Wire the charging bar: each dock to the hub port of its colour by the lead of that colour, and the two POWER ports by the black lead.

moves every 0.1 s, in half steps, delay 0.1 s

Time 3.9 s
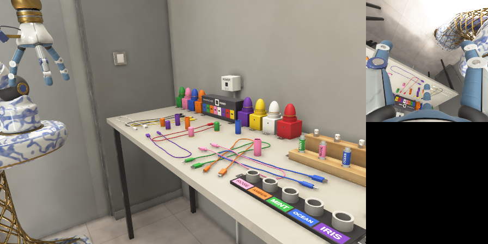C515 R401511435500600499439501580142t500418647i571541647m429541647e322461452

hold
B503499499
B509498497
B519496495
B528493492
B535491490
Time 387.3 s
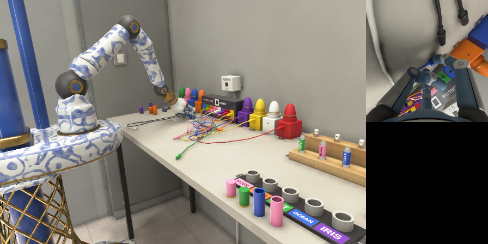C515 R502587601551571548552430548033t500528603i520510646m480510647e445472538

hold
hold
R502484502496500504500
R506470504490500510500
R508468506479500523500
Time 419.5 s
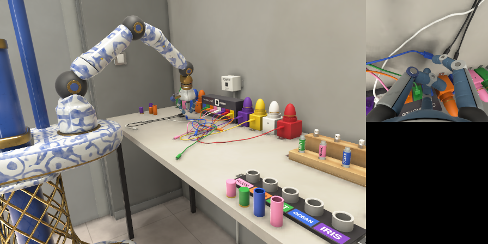C515 R498580596496594534489466593031t500528602i518511647m481511647e451474532

R496528500500498500500
R500518500
hold
hold
Ri499499500
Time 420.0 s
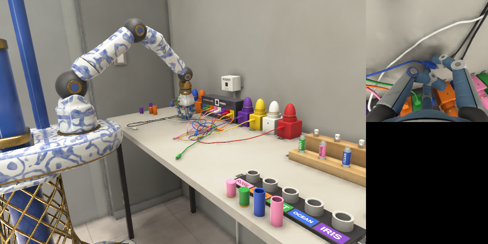C515 R498585596496594534488466593031t500528602i518511647m481511647e452476533

Ri482489493m518490494
hold
Ri485491494m516490494
Ri482493491m519491491
Ri480494489m519493490
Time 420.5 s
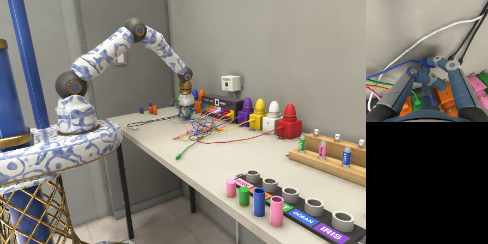C515 R498585596496594534488466593017t500528602i510501645m489502645e452476533

Ri480496490
Rm519496490
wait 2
R500490498
R500476498
R500454494500498492500
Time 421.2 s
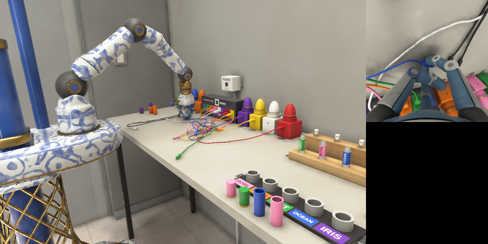C515 R498584596496594534488466593016t500528602i509499645m489501645e451475533

R501438488501496482500
R506422468501496474500
R514410451501494470500
R517412443502494464500
R517418441502494460500
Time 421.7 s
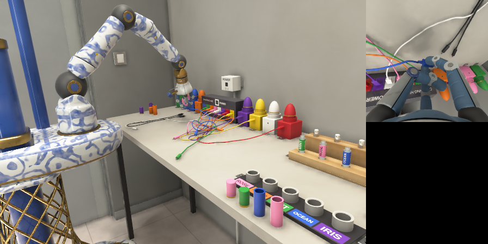C515 R500565589514592536477468592016t500528602i509499645m489501645e439458523

R515422443502494458500
R515424443500492458500
R515424443500492458500
R515426443502494458500
R513432447502494460500
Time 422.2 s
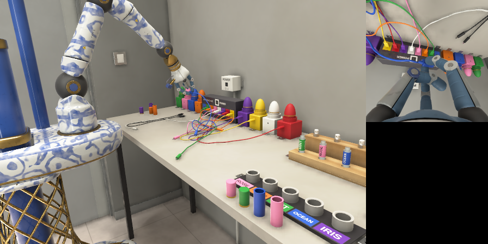C515 R505544574545580540461478589016t500528602i509499645m489501645e422445509

R512444455499496470500
R511464477494496502500
R508484496486496531500
R508494504482498547500e531514532
R506496504478498551500
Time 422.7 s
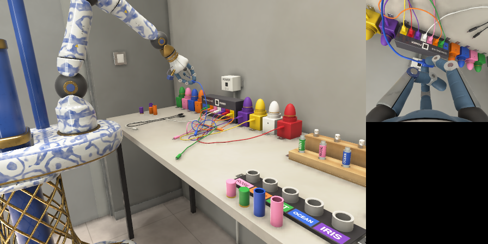C515 R508534566545581537456484589016t500528602i509499645m489501645e420444507

R506494504480498551500
R508496502480500551500
R508498504480500551500
R506498504480498547500
R502500502489498529500
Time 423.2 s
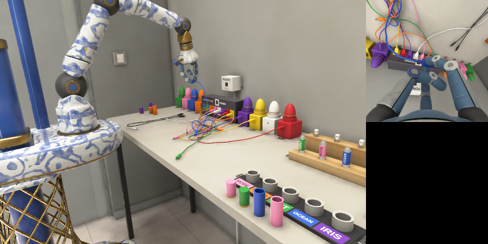C515 R508533567503598520464483592016t500528602i509499645m489501645e439456517

hold
hold
R500500500
R502504502
R497518512502504496500
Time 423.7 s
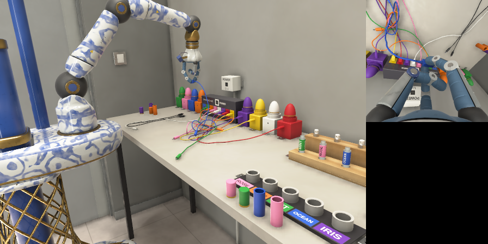C515 R508533567494598516465483592016t500528602i509499645m489501645e442458518

R493536524506508492500
R490554536509512486500
R490566542511514483500
R488574547513516479500
R486574545515520477500
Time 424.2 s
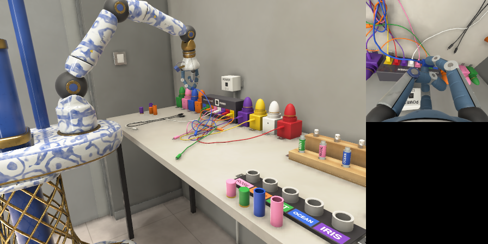C515 R507546575506597523471479594016t500528602i509499645m489501645e438456520

R484572543515520475500
R484574543513520473500
R486574541511520473500
R486576539511520473500
R486580537509518474500
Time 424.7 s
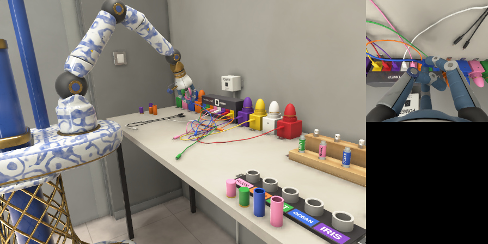C515 R504564586529591531482474595016t500528602i509499645m489501645e435457527

R486578533507516476500
R491564524505512480500
R497548514503508486500
R500526504
R500510502
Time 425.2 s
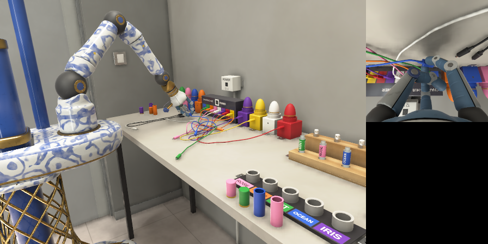C515 R502582593548582531489471595016t500528602i509499645m489501645e430467545

hold
hold
Ri499502498m501502498
Ri511506499m489506499
Ri511507499m489506499
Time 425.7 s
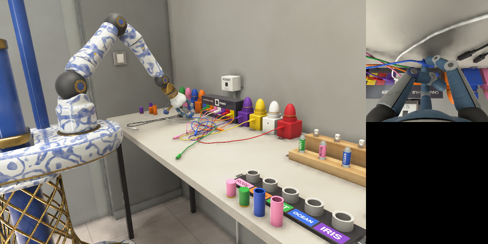C515 R502583594549581531489471595019t500528602i511501644m487502645e430468546

Ri511506498m489506498
Ri507506501m494505501
Ri501505503m500504502
Ri498503504m504502503
Ri497502502
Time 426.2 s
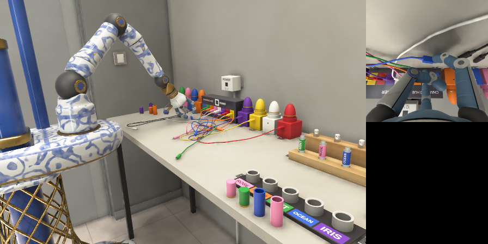C515 R502583594549581531489471595034t500528602i521510646m478510646e430468546

Rm503500501
hold
Ri499500500
hold
R498498500
R492496500
R488494501500500504500
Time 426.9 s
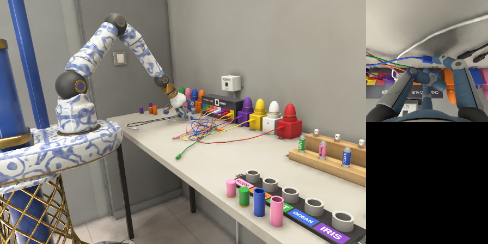C515 R501583594549581531489471595031t500528602i518510646m481510647e430468546

R490490502501500522500
R498484502502496544500
R508480502503494556500e590502416
R514478505505494558500
R510484504504494548500
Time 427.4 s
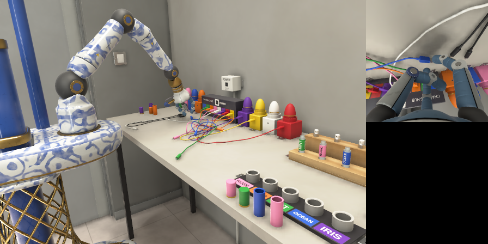C515 R500579594517593533498467594031t500528602i518510646m481510647e444468532

R510488500504496534500
R506494498503498520500
hold
hold
R500500500
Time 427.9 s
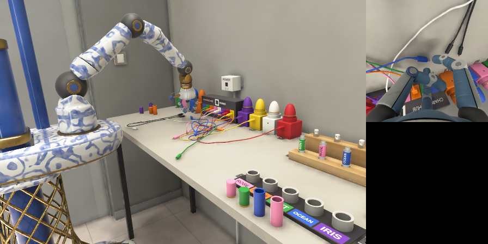C515 R501577594501594534502466594031t500528602i518510646m481510647e451472529

R502500500
R510504494500498500500
R519510489500494500500
R520524491500486500500
R514534495500478500500
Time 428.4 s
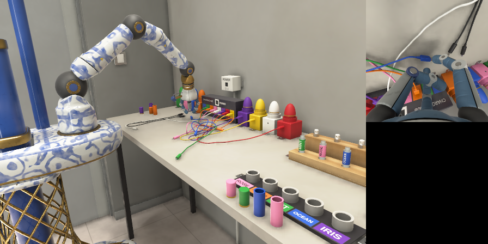C515 R504580593499594534497466594031t500528602i518510646m481510647e454475528

R506536498500478500500
R502526500500484500500
R500514500
hold
hold
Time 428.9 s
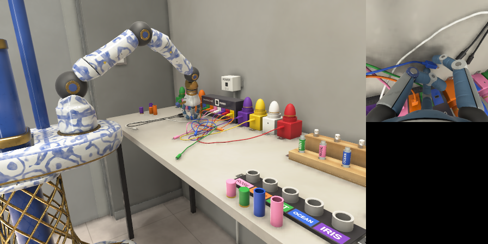C515 R505586593495594534486466593031t500528602i518510646m481510647e458480528

hold
Ri492495500m509496500
Ri483490494m518490493
Ri482490493m519489492
Ri485492493m520488488
Ri479492488m522491486
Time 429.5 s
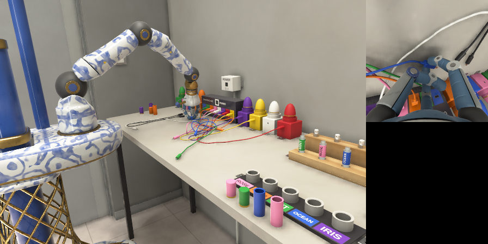C515 R505586593495594534486466593017t500528602i511502645m490502645e458480528

Rm522494486
Ri478495488m521497487
Rm521498488
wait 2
R500490498
R500476498
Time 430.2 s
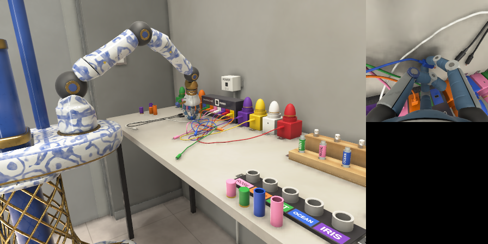C515 R505585593495594534486466593016t500528602i510500645m490499644e458479528

R492460492
R483452483500500504500
R475456469501504528500
R470468457501510554500
R470476451503514568500
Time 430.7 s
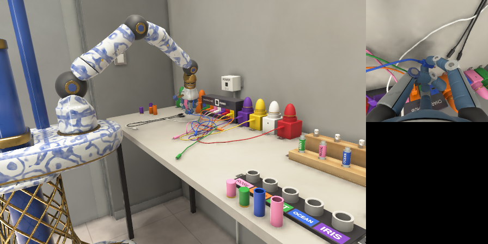C515 R501576589489593534490465593016t500528602i510500645m490499644e456474524

R468474448505514572500
R466474450505514570500
R468478450503512568500
R466478450503512570500
R464480450503514572500
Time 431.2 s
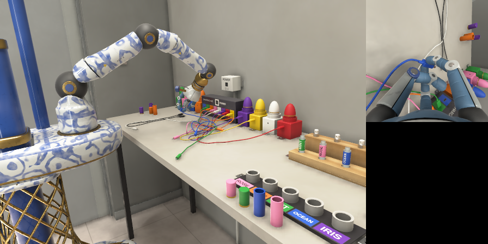C515 R491568575438568541526469591016t500528602i510500645m490499644e469488512

R464490448503514572500
R463502446505514572500
R464508448505514570500e528570463
R466510454503512562500
R481516475498504532500
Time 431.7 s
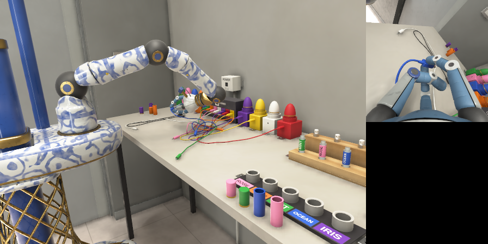C515 R481565561416519551551491586016t500528602i510500645m490499644e476504502

R500524498496494498500
R509530512493484470500
R513534517490478451500
R515534517491476447500
R515534515490478451500
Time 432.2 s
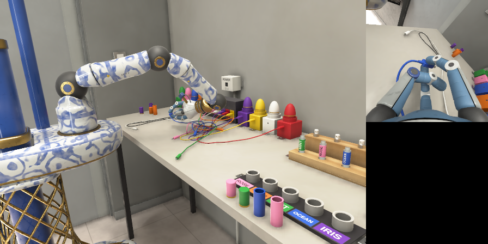C515 R482573562416535541540489591016t500528602i510500645m490499644e475502509

R511530513492486464500
R508522508495492478500
R504514504498496490500
R504510504
hold
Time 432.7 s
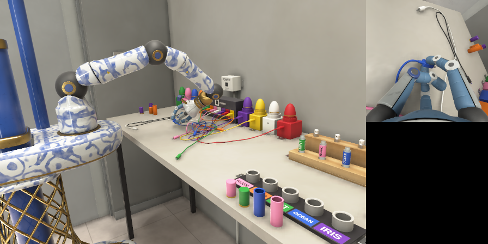C515 R484580564423555532528485595016t500528602i510500645m490499644e473500514

hold
hold
Ri511506499m489506499
hold
Ri511506498m489506498
